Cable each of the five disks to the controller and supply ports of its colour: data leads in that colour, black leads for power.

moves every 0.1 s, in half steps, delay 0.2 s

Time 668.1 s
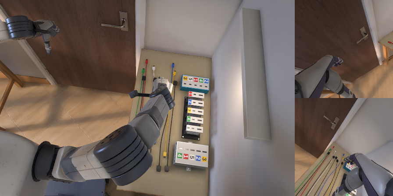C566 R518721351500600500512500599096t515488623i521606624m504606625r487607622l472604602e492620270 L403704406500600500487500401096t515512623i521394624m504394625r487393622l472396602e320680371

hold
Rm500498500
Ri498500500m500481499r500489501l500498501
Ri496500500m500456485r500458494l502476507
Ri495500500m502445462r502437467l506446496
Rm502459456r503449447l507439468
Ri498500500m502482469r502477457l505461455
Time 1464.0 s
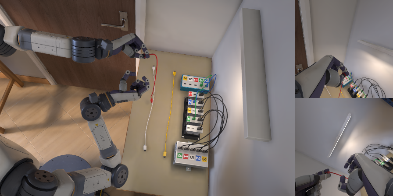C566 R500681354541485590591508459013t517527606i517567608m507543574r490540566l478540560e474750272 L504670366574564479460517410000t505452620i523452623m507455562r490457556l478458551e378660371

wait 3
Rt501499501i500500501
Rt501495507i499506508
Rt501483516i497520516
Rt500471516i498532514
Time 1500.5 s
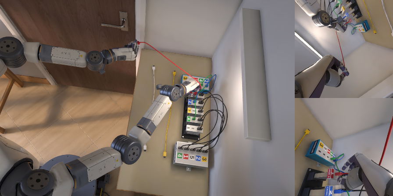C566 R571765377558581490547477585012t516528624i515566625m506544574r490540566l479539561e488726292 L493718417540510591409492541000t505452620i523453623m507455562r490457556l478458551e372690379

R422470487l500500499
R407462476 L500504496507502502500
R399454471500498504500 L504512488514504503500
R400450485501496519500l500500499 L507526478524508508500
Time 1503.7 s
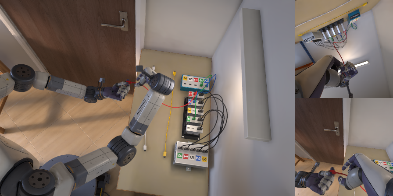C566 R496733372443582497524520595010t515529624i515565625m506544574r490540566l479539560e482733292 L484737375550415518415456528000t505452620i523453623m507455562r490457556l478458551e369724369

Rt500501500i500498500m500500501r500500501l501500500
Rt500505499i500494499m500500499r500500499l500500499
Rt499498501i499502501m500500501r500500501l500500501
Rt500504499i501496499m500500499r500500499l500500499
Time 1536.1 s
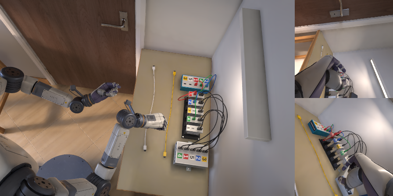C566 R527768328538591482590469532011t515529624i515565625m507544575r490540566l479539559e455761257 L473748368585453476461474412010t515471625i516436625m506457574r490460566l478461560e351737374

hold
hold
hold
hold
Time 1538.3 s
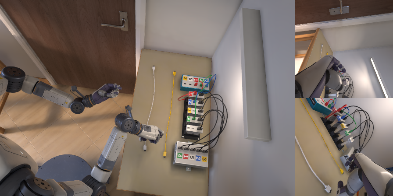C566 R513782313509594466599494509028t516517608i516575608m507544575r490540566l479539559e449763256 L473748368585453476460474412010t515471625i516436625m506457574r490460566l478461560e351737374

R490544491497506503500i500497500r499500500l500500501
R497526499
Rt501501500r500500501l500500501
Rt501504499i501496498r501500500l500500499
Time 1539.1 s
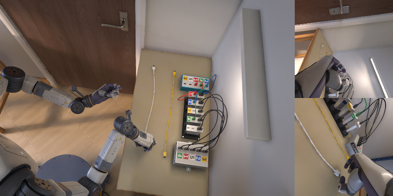C566 R508792309501593463600499500008t517529605i518562605m507543572r490540565l479539558e445765255 L473748368585453476460474412010t515471625i516436625m506457574r490460566l478461560e351737374

hold
hold
R500510500501500502500
R500522500
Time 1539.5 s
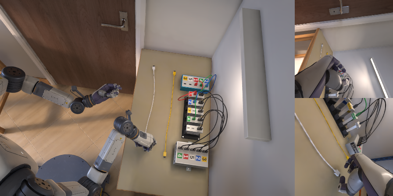C566 R508792309501593463600499500016t517525606i517568607m507543575r490540566l479539560e445765255 L473748368585453476460474412010t515471625i516436625m506457574r490460566l478461560e351737374

R501532502
R503534501
R502530499
R500522500
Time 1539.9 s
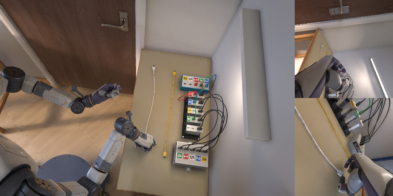C566 R509798309500593463600500500016t517525606i517569607m507543575r490540566l479539560e444765255 L473748368585453476460474412010t515471625i516436625m506457574r490460566l478461560e351737374

R500514500
R500510500
R500508500
hold
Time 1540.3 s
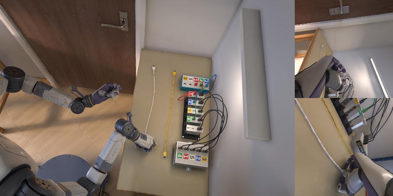C566 R509801309500593463600500500016t517525606i517568607m507543575r490540566l479539560e444765255 L473748368585453476460474412010t515471625i516436625m506457574r490460566l478461560e351737374

hold
Rt500505500i500496501
Rt501505500
hold
Ri500495500
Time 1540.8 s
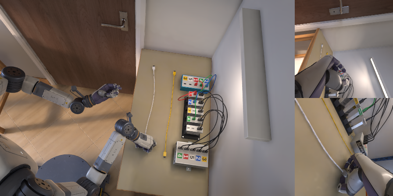C566 R509801309501593463600500500013t517527606i517567607m507543575r490540566l479539560e444765255 L473748368585453476460474412010t515471625i516436625m506457574r490460566l478461560e351737374

Rt500501500
Rt500502500
Rt500502500i501496500
Rt500503500i500496501
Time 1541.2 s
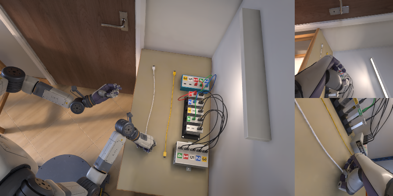C566 R509801309501593463600499500008t518530606i518564607m507543575r490540566l479539560e444765255 L473748368585453476460474412010t515471625i516436625m506457574r490460566l478461560e351737374

Ri500496501
Rt500503500i500496501
Ri500495500
R496508500t500498500i500498500
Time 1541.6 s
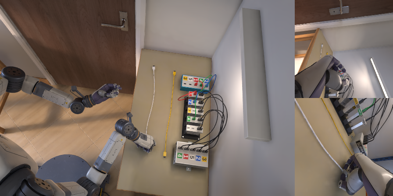C566 R509801309501593463600499500005t517533606i518562607m507543575r490540566l479539560e444765255 L473748368585453476460474412010t515471625i516436625m506457574r490460566l478461560e351737374

Rt501504497i501495497m500500498r500500499l500500499
Rt501510494i502489494m500500497r500500497l500500497
R496506500t502516491i503485492m500500497
R496500500t502514493m500500497r500500497l501500497
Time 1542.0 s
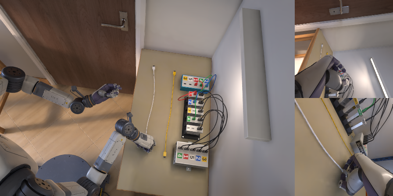C566 R509801309500593463600500500003t518534605i518561606m507543573r490540566l479539559e444765255 L473748368585453476460474412010t515471625i516436625m506457574r490460566l478461560e351737374

R496496500t502515492m500500497r500500497l501501498
R498490501m500500497r500500497l501501498
R500484500t501512494i502489495m500500497r500500497l500500498
R502480499t500507496i500493497m500500497r500500497l500500498
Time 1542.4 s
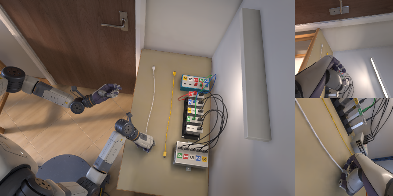C566 R508801309500593463600500500002t518534606i519560607m507543569r490540562l479540556e444765255 L473748368585453476460474412010t515471625i516436625m506457574r490460566l478461560e351737374

R500482500t500506497m500500497l500500498
R500488500m500500497r500501497l500501498
Ri501494497m500500497l500501498
hold
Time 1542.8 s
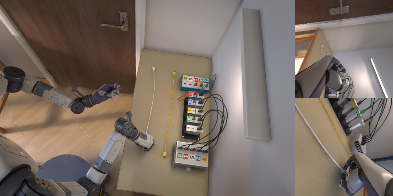C566 R509797309500593463600500500003t518534606i518560607m507543566r491540559l479540553e444765255 L473748368585453476460474412010t515471625i516436625m506457574r490460566l478461560e351737374

Rm500501499r499501499l500501499
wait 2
R500490500m500501499r500502499 L503504497491504499500
R501480502501500502500 L507510495481508496500
R501470504503498503500 L510516492470512495500
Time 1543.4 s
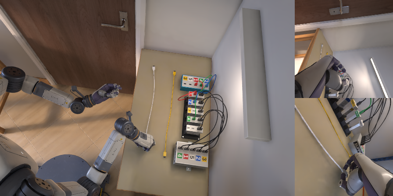C566 R509797309500593463600500500003t518534606i518560607m507544563r490542556l478542551e444765255 L473748368585453476460473412010t515471625i516436625m506457574r490460566l478461560e351737374

R503466507505496507500 L513520490463516493500
R502464512509494512500 L515522488457518493500
R502470516514492514500 L514524486454518492500
R502480516515492516500 L514524486452518493500
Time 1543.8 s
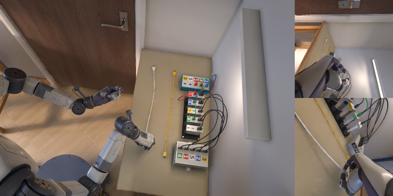C566 R509791310498594465600503502003t518534606i518560607m507545562r490543556l478542551e446764257 L475751366581445479451457424010t515471625i516436625m506457574r490460566l478461560e353738372

R502488516515492516500e512496504 L514522486452520493500
R502492516515492516500e522492496 L514520486452520493500
R504496516515492516500e528492489 L512520487452518493500
R504498516515492516500e523494493 L511520485451518491500
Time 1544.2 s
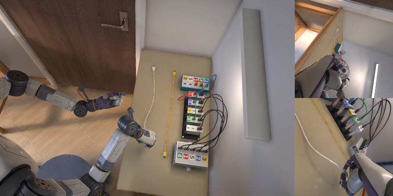C566 R509787314489596475599513509003t518534606i518560607m507545562r490543556l478542551e448763257 L477755364576436489440438449010t515471625i516436625m506457574r490460566l478461560e355740370

R504500516515492516500 L511520485451518491500
R502502516515492516500 L511518485452518493500
R503502518515492518500 L511518485452518493500
R503504518515492518500 L511518483452518493500
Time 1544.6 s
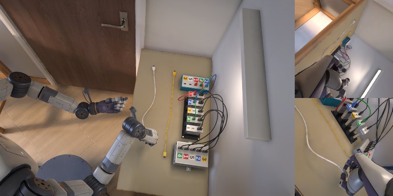C566 R509787318480597483596523516003t517534606i518560607m507545562r490543556l478542551e452762257 L480759361572430503432429479010t515471625i516436625m506457574r490460566l478461560e358740368

R504504516515492516500 L510518481451518491500
R502506516515492516500 L511516483451516491500
R502506516517494515500 L510516481452516493500
R502508516515494516500e514494497 L509516479452516493500
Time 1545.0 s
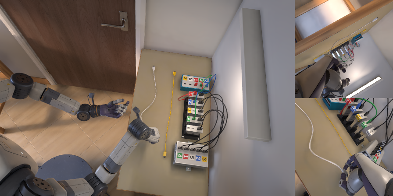C566 R509787321469595492592532524003t517534606i518560607m507545562r490543556l478542551e452762259 L481763358569430518428432512010t515471625i516436625m506457574r490460566l478461560e361740366

R502506516515494516500e524492489 L507518480450518494500
R503504518515494516500e521492494 L507516478450516494500
R501504519515496518500 L507514478450516494500
R499504520515496518500 L506516476450514494500
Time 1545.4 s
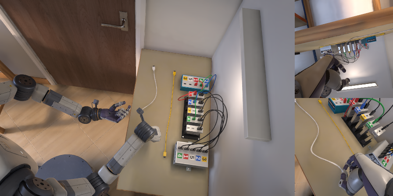C566 R509789325459591500587538532003t517534606i518560607m507545562r490543556l478542551e456761258 L483766355569436533428444542010t515471625i516436625m506457574r490460566l478461560e364740364

R495502521517498517500 L504516477451514495500
R493500522517500515500 L504516471449514496500
R493498522515504516500 L502514471449512496500
R492496523513506516500e505496507 L501512470449512496500
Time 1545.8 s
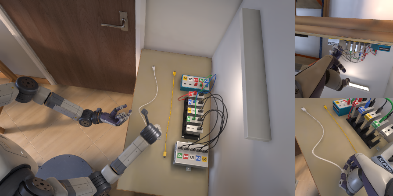C566 R509789330449585510581544539003t517534606i518560607m507545562r490543556l478542551e456760261 L484770351571448547432465564010t515471625i516436625m506457574r490460566l478461560e366741362

R490496523513508516500e510496498 L498512468450512498500
R487492522510510515500e504498500 L496510463451510500500
R485490521510514515500e494502507 L494508462449508502500
R482486520508516514500e493502503 L494508464449508502500
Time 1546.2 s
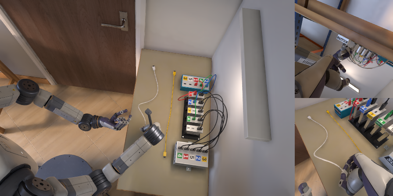C566 R507788335440578519577549540003t517534606i518560607m507545562r490543556l478542551e457759262 L484773345575465556438491578010t515471625i516436625m506457574r490460566l478461560e366743360

R479486519504518511500e497502493 L495510465449508502500
R479484517504520509500e501502487 L500510468449508502500
R481484516502520510500e501502485 L506508472449508502500
R482484514501518508500e496504495 L518510480454508503500
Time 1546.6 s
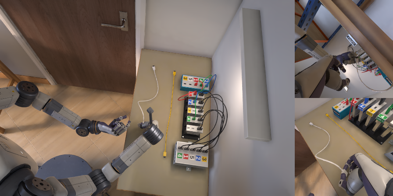C566 R503785339437571530577555533003t517534606i518560607m507545562r490543556l478542551e456760261 L483776338579488561442518579010t515471625i516436625m506457574r490460566l478461560e365745358

R483484511500518506500e490504502 L527512492458508503500
R484488508500514504500e492504501 L535510508471504503500
R490490506499510503500e499500496 L534506515485502499500e521500481
R495496504e503500497 L522504513494500500500e511504485
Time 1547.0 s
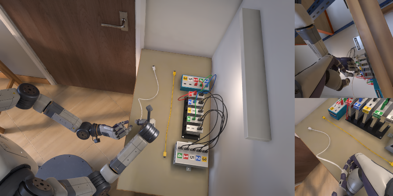C566 R499782342437568539578558524003t517534606i518560607m507545562r490543556l478542551e455761260 L487779334582508557445541573010t515471625i516436625m506457574r490460566l478461560e368745356

Le502504493
hold
hold
L500500500
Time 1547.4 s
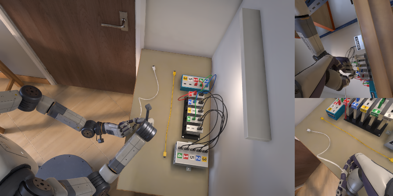C566 R498781343438567541578559521003t517534606i518560607m507545562r490543556l478542551e455761260 L491779336582511556445544571010t515471625i516436625m506457574r490460566l478461560e370745354

hold
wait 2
L508504505t500498499
L517506511499496498500t500493498i500504499r500500499e512504480
L523506515t500498500i500502500r500499500e515508473
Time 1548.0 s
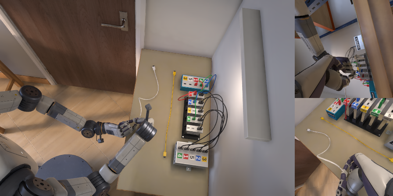C566 R498781343438567540578559521003t517534606i518560607m507545562r490543556l478542551e455761260 L492780336582511556445544571010t515471625i516436625m506457574r490460566l478461560e370745353

L523508515499496498500t500495499i500505499r500500499e514510471
L519506516t500490497i501510497m500500497r500500497l501499498e513504478
L515504511t500502500i500499500m500500501r500500501l501500500e511504485
Lm500500501
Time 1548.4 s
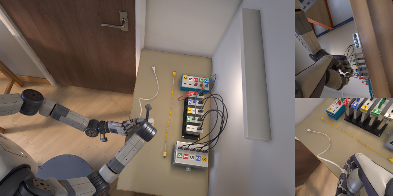C566 R498781343438567540578559521003t517534606i518560607m507545562r490543556l478542551e455761260 L496781339581510558444545570000t515464623i516441624m506457573r490460565l479461559e373746348

Rt501507496i501493496 L503500503t500507502i499495502r500500502l500500501
Rt501507497i501494497 Lt500503501
Lt500496500i500503500
Lt500494500i501506500
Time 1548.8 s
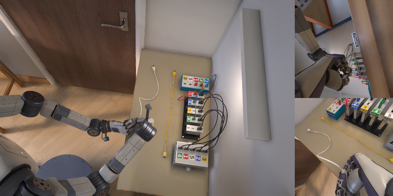C566 R498781343438567540578559521003t518534606i518560607m507545562r490543556l478542551e455761260 L497781340581510558444545569008t515469624i515437626m506457574r490460566l479461559e374746347

Li501506500
Lt500496500i501505500
Lt500496500i500501500
Lt500499499i500503499
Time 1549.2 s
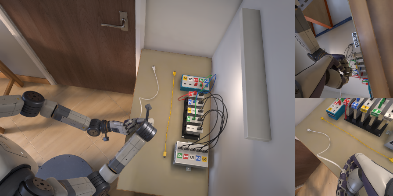C566 R498781343438567540578559521003t518534606i518560608m507545562r490543556l478542551e455761260 L497781340581510558444545569000t515464624i516442626m506457574r490460566l479461559e374746347

Lt500493498i501509497m500500499r500500499l500500499
Lt501487495i502516494m500500497r500500497l500500497
Lt501484494i503518493l501500497
Lt502484494m500500497r500500497
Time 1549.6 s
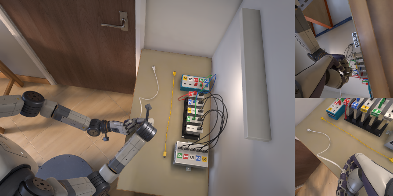C566 R498781343438567540578559521003t518534606i518560608m507545562r490543556l478542551e455761260 L497781340581510558444545569000t515463624i516443626m506457573r490460565l479461558e374746347

Li503518493m500500497r500500497l501499498
Lm500500497l501500498
Lm500500497r500500497l500500498
Lm500500497l500500498
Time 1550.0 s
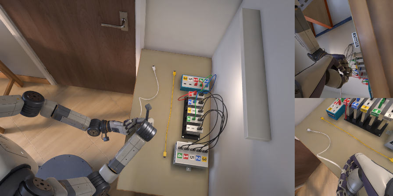C566 R498781343438567540578559521003t518534606i518560608m507545562r490543556l478542551e455761260 L497781340581510558444545569000t515462624i516444626m506456569r490460561l479460555e374746347

Lm500500497r500499497l500500498
hold
Lm500500497r500499498l500499498
hold
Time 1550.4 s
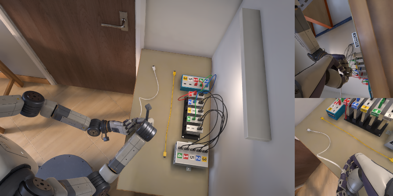C566 R498781343438567540578559521003t518534606i518560608m507545562r490543556l478542551e455761260 L497781340581510558444545569000t515462624i516444626m506456566r490459558l479460553e374746347

hold
Rt501503498i501497498 Lm500499498r500499499l500499499
Rt499500500i500499500
Rt500498500i500502500
Rt500496501i499505500 Lr499499499
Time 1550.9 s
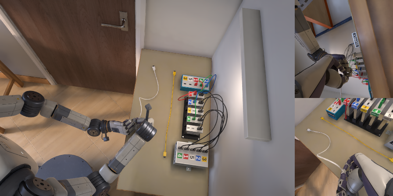C566 R498781343438567540578559521004t518534606i518560608m507545562r490543556l478542551e455761260 L497781340581510558444545569000t515462624i516444626m506456563r490458557l478459551e374746347

Rt500492501i499508499m500499503r500499502l500499501
Ri499506500m500499506r500496503l501497503
Rt500494501r500499505l500498505
Rt499496499m500500506r500499504l500499503
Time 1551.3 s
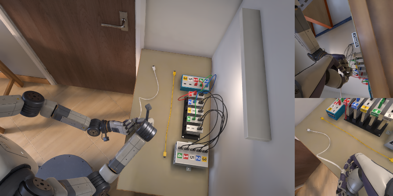C566 R498781343438567540578559521012t518528607i517566607m507544564r490542557l478541551e455761260 L497781340581510558444545569000t515462624i516444626m507455563r490458556l478459551e374747347

R505494496m500500506r500501505l500500502
R515482488l501500502
R523470476501500497500t498499500m500500503r500501503
R526464462504500494500r500500502l500500502
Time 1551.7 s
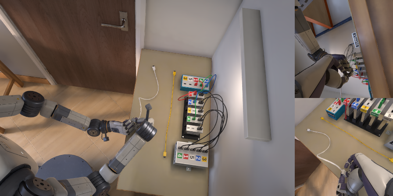C566 R499780343438567540578559521017t518524606i517568608m507544572r490541563l478539556e456760260 L497781340581510558444545569000t515462624i516444626m507455563r490458556l478459551e374747347

R517470455508500488500t500501500l500500502 L499490498497500499500
R499484453513500484500t501502500 L493476498492502495500
R482500460513498484500r500499501l500500502 L487456499486504491500
R476508471509498486500 L483436500482506486500
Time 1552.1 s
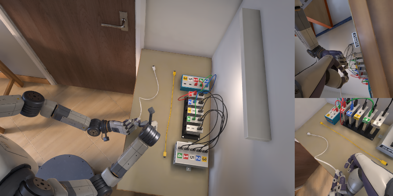C566 R503774335442569543581554523017t517524606i517568608m507544574r490541565l478539558e456761253 L497780340581511558444546569000t515462624i516444626m507455563r490458556l478459551e373747348

R483508485507500491500 L482420498476508482500
R493504494503500497500 L482412498470510479500
L486406497469512480500
R500500500 L488404496469514480500
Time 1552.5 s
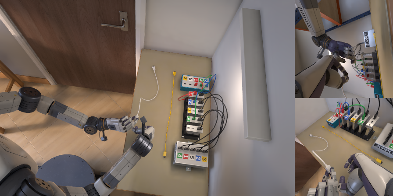C566 R499775330448571547585545527016t517525606i517568608m507544574r490540566l478539560e450764246 L494767340584511553453561563000t515462624i516444626m507455563r490458556l478459551e367746355

L490402495469514480500
L490404495469512480500
L492402497467512481500
L495406498467514481500
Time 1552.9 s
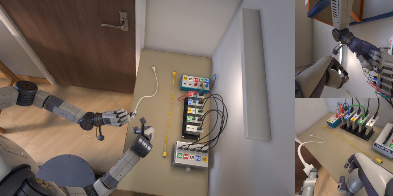C566 R499775330448571547585545527015t517525606i517568608m507544574r490540566l478539560e450764246 L491747338590510542467579551000t515462624i516444626m507455563r490458556l478459551e364743361

L497406497467516481500
L499404496466516483500
L500402496466516483500
L502406495466516483500
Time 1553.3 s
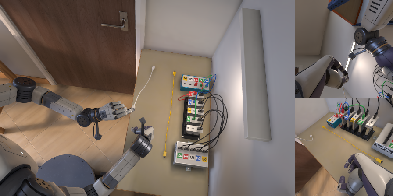C566 R499775330448571547585545527015t517525606i517568608m507544574r490540566l478539560e450764246 L491728337595507531482593533000t515462624i516444626m507455563r490458556l478459551e365740364

L504406494466516483500
L504406494466516483500e523484499
L505406496466516485500
L507408495466516485500
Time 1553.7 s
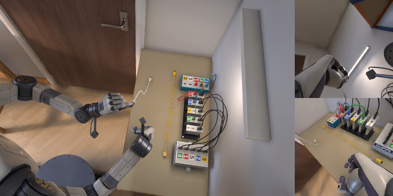C566 R499775330448571547585545527015t517525606i517568608m507544574r490540566l478539560e450764246 L491708336598503519495599510000t515462624i516444626m507455563r490458556l478459551e368738364

L507414495469516486500
L507422497472514487500e531470503
L507434497477512490500e530456516
L506450498482508492500e526452522
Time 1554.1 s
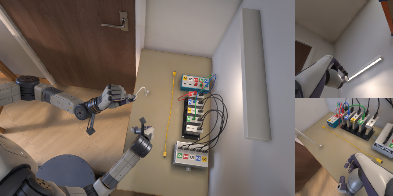C566 R499775330448571547585545527015t517525606i517568608m507544574r490540566l478539560e450763246 L493690334600497507504599487000t515462624i516444626m507455563r490458556l478459551e374734363

L504470499489506494500e517466515
Le507482508
R500500500
L500500500
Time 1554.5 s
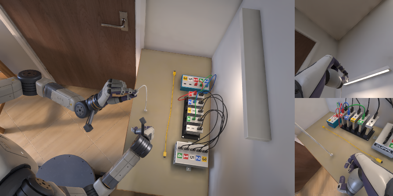C566 R499775330448571547585545527015t517525606i517568608m507544574r490540566l478539560e450763246 L494681334600492502508597476000t515462624i516444626m507455563r490458556l478459551e378727366

hold
hold
hold
hold
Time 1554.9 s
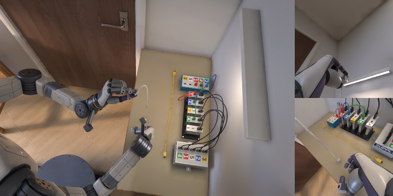C566 R499775330448571547585545527015t517525606i517568608m507544574r490540566l478539560e450763246 L494681334600492502508597476000t515462624i516444626m507455563r490458556l478459551e378727366

hold
hold
Rt500500501i500500501
Rt501497506i499505508
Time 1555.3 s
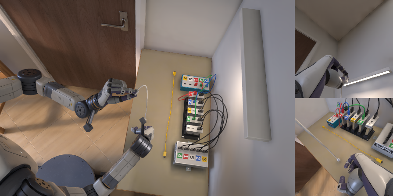C566 R499775330448571547585545527015t517525606i517568608m507544574r490540566l478539560e450763246 L494681334600492502508597476000t515462624i516444626m507455563r490458556l478459551e378727366

Rt501486515i498518516
Rt500472517i498530515
Rt500468510i500529507
Rt497477502
